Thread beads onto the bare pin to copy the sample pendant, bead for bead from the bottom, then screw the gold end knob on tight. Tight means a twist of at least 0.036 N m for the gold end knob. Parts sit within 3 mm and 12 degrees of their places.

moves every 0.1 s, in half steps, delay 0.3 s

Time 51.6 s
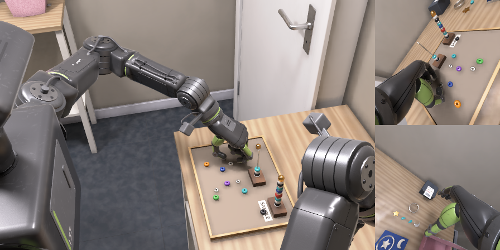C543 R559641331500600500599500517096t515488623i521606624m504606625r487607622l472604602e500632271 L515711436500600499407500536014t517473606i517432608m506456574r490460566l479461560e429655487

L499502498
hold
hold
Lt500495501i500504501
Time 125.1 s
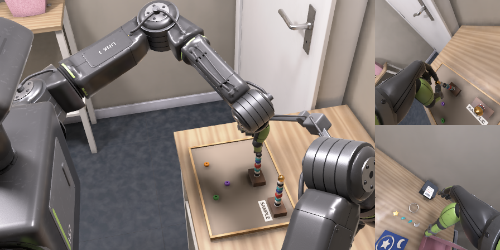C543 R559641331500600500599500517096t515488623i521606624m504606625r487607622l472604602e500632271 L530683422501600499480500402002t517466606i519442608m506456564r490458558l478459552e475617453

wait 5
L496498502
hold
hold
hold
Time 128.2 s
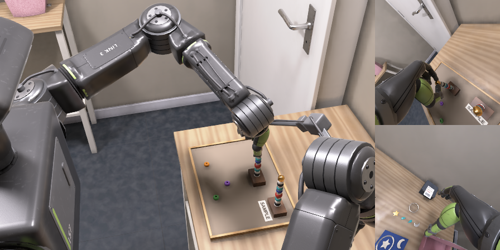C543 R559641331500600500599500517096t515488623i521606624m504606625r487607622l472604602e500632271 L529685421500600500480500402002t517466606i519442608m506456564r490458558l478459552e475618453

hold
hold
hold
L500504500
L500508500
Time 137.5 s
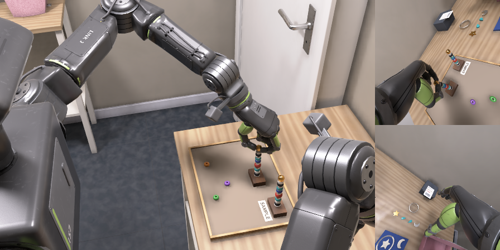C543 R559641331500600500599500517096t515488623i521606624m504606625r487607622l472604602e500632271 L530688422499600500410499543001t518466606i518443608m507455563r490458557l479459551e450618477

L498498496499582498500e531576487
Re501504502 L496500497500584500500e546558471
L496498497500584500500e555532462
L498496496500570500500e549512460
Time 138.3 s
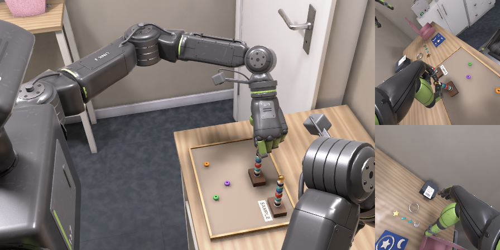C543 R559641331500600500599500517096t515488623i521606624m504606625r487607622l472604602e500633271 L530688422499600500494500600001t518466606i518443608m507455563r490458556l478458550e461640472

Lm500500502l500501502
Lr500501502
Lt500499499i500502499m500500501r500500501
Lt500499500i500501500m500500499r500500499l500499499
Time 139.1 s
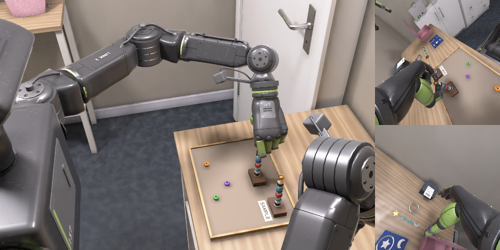C543 R559641331500600500599500517096t515488623i521606624m504606625r487607622l472604602e500632271 L530688422499600500495500600002t518466606i519442608m507455564r490458557l478459552e462639471

L499498503502412499500t500503500m500500506l500501504e444482541
L498496501499410498500m500500506r500502507l501503504e450466534
L497496499497418499500t500499500m500500506l501502504
L497496499497424499500r500501505l501501504
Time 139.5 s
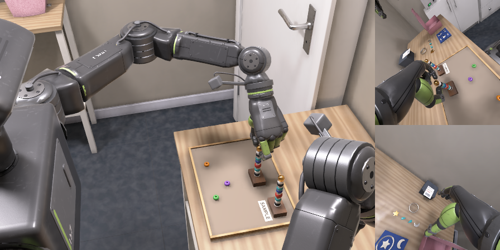C543 R559641331500600500599500517096t515488623i521606624m504606625r487607622l472604602e500632271 L530689422499600501468499595012t518473607i518434607m507456566r490458559l478459553e459639474

L497496499499426498500
L496498500500426500500e497470499
L497498499500424500500m500500501l500500501e510472493
L499498498500420500500e523482484
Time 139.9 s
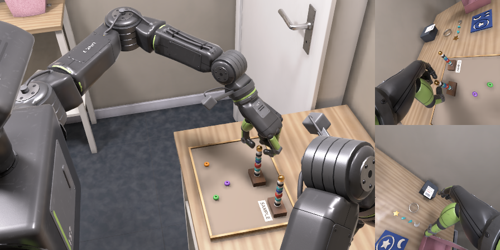C543 R558640331500600500599500517096t515488623i521606624m504606625r487607622l472604602e500633271 L530688422500600500420500559012t518473607i518434607m507456573r490460565l479461558e450633480

L500500500500416500500e533490477
L498498501500406500500e549492464
L498496501500396500500e565490450
L497496499500392500500e574492437
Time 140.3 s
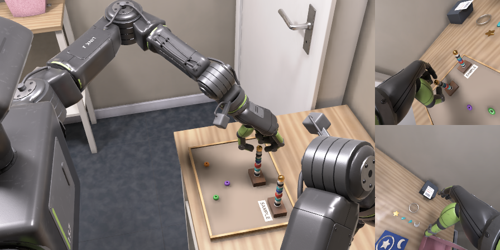C543 R559641331500600500599500517096t515488623i521606624m504606625r487607622l472604602e500632271 L530689422500600499400500506012t518472607i518434607m507456574r490460566l479461559e451627479

L497498499501390502500e576496429
L495498498501390502500e572502424
L495500498501390502500e566498421
L494502496502390504500e556476414
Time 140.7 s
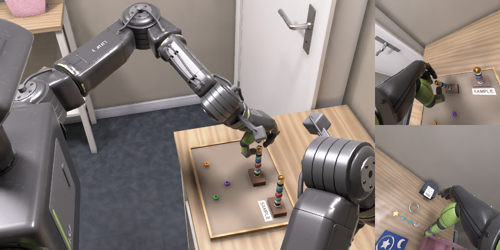C543 R559641331500600500599500517096t515488623i521606624m504606625r487607622l472604602e500632271 L530688423501600499423500436012t518472607i518434607m507456574r490460566l479461559e463625470

L494498496502390504500e546454408
L494496496501390502500e537462413
L496494497500394500500e530486429
L499496498500432500500e518502460
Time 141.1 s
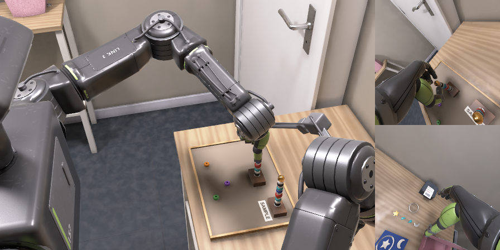C543 R559641331500600500599500517096t515488623i521606624m504606625r487607622l472604602e500632271 L530689422501600500494500400012t518472607i518434607m507456574r490460566l479461559e476623454

L497498499498476501500e508506485
L496498502
L496498502500500500500
hold
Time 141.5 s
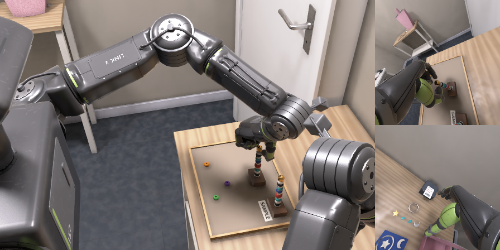C543 R559641330500600500599500517096t515488623i521606624m504606625r487607622l472604602e500632271 L530688422501600500552500415012t518472607i518434607m507456574r490460566l479461559e482618440

Lt500495500i500504501
hold
Li500505500
Li501505500
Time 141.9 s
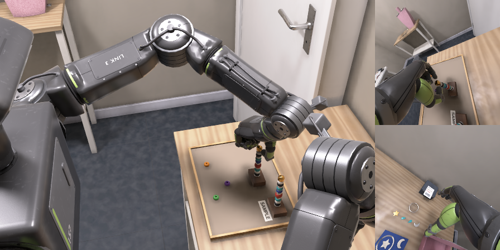C543 R559641331500600500599500517096t515488623i521606624m504606625r487607622l472604602e500632271 L529688422500600500553500415012t518472607i518434607m507456574r490460566l479461559e482619439

Li501505500
Lt500499500i501505500
L498498501500506500500t500501499i500501499
L499498503499542498500t500499498i500502498m500500499r500500499
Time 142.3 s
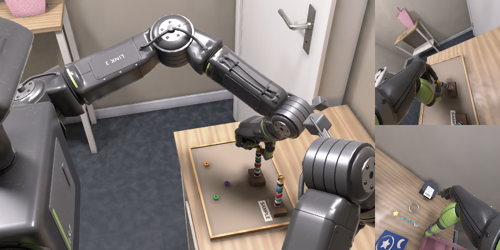C543 R559641331500600500599500517096t515488623i521606624m504606625r487607622l472604602e500632271 L529688422500600500553500415004t518467607i518439608m507456574r490460566l479461559e482619439

L497498504499584498500t501496497i501504497m500500497r500500497l500500497
L497498504500606500500t501494497i501506497l501500497e468466547
L497496504500612500500m500500497r500500497e459468553
L499496503500612500500t500494498i501506498m500500497r500500497l501499498e453476563
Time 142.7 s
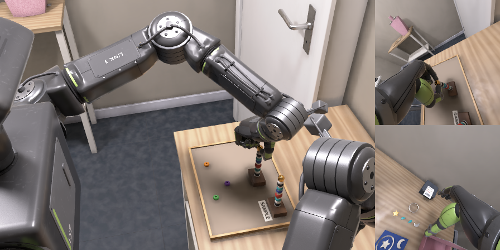C543 R559641331500600500599500517096t515488623i521606624m504606625r487607622l472604602e500632271 L530688422501600500533499406004t518468606i518442607m507456574r490460566l479461559e481618441

L499498503500612500500i501506498m500500497l500500498e446488571
L501498502499612498500t500494498m500500497r500500497l500500498e440496577
L501500502500612500500t500493497i501507497m500500497r500500497l500500498e433508578
L500496500500610500500e433514571
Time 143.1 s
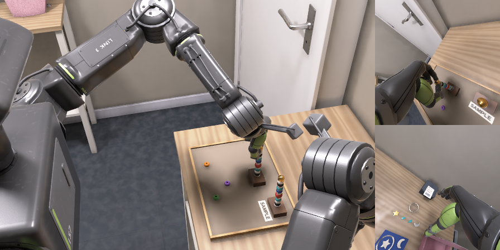C543 R558640331500600500599500517096t515488623i521606624m504606625r487607622l472604602e500632271 L530688422500600500453500412002t518466606i519443607m507456570r490460562l479460556e473611453

L500498500499606498500m500500497r500499497l500499498e437518562
L500498500497592499500
L500498500498576501500m500500497l500499498
L499498498498568501500
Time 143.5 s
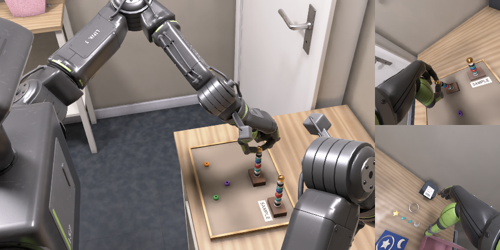C543 R559641331500600500599500517096t515488623i521606624m504606625r487607622l472604602e500632271 L530689422499600500403499475001t518466606i519443608m507456567r491460559l479460553e459612468

L500498500499564498500m500499498r499499499l500499499
L500498500499562498500e493544517
L500498500500562500500e499564516
L500498500500564500500r500498499e507570510
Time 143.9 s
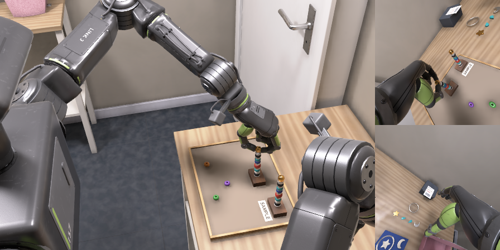C543 R559641331500600500599500517096t515488623i521606624m504606625r487607622l472604602e500632271 L530689422499600500405499532001t518466606i519443608m507456563r491459557l479459551e451615475

L499498498500572500500e518572500
L498498496500580500500e532578489
Re499498498 L498498496500586500500e545570473
L499498498499584498500
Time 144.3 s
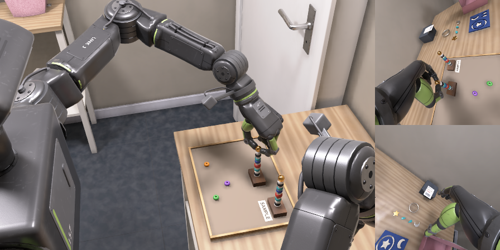C543 R559641331500600500599500517096t515488623i521606624m504606625r487607622l472604602e500632271 L530689422500600500430500572002t518466606i519443608m507455563r490458556l478458551e451626479

L498498496499572498500
L496496497500542500500
hold
hold
